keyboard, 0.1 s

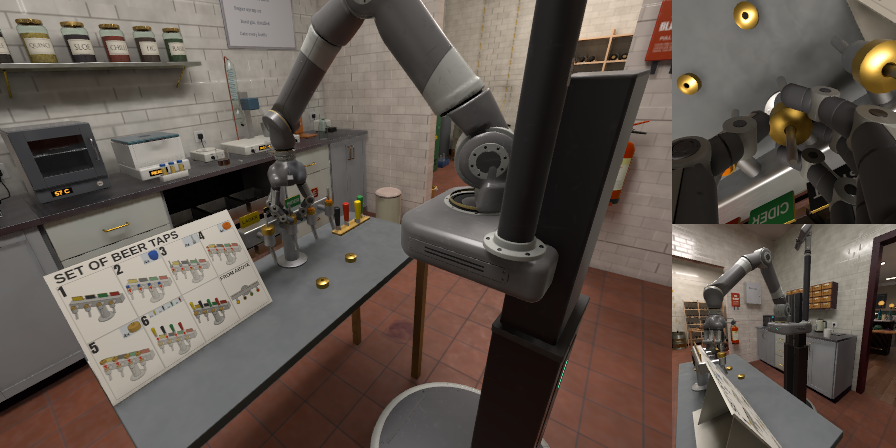R -160 380 914, -1 100 0, -98 -1 -19, 33, tips 0 -23 175, 30 6 173, 0 33 179, -30 5 172. Base. Camera 1392, -3 42 91, 100 6 0

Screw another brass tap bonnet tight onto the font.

> e11 x15 thumb 0 0 1 middle 0 -1 -1
